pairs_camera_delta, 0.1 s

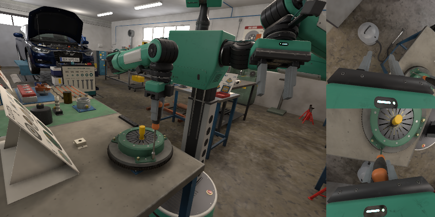R -21 23 558, -10 94 33, 43 -26 87, 29. L 255 -38 370, -20 97 -16, -96 -16 22, 45. Base. Camera 445, 9 -94 -33

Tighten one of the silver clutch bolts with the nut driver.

R: position x=+1 y=-4 z=-2 rotation rx=-1.0 ry=+5.2 rz=+1.6 grip=-29 | L: position x=+0 y=+0 z=+0 | base forward=+0 left=+0 turn_left=+0.0
